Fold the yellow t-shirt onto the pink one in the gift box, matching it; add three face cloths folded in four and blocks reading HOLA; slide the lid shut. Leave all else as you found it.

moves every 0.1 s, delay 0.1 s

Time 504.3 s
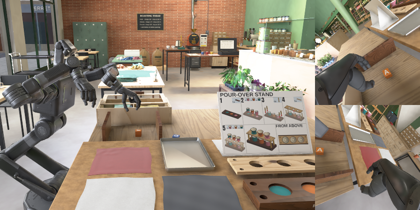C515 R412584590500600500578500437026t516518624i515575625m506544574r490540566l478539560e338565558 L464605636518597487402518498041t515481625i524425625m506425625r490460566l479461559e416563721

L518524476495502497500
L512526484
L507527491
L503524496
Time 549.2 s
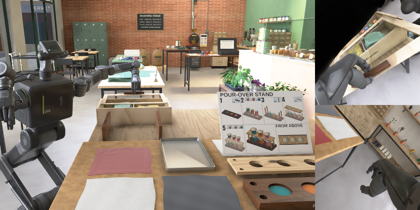C515 R356584508500600500538500407026t516518624i515575625m506544574r490540566l478539560e275566515 L449610781500600500489500599013t515469624i523442626m506442625r490460563l479461557e392568759

Lr500500497
Lr500500497l500500498
hold
Lr500499497l500500498
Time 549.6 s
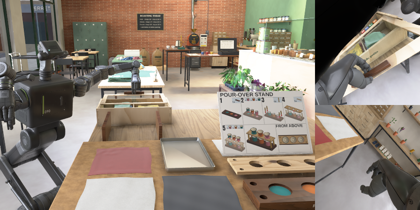C515 R356584508500600500538500407026t516518624i515575625m506544574r490540566l478539560e275566515 L449610781500600500489500599013t515469624i523442626m506442625r490460559l479461553e392568759

L500499498
L501499495
L501499491r499499499l500499499
L502499486
L502499483
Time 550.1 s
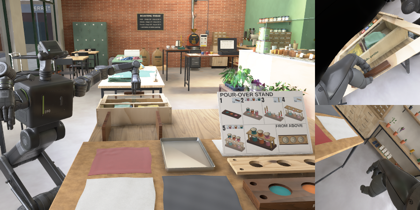C515 R356584508500600500538500407026t516518624i515575625m506544574r490540566l478539560e275566515 L449610779500600500489500599013t515469624i523442626m506442625r490459557l479460552e390568759

L503499480r500499499l500499499
L502499479
L503499478
L503499478
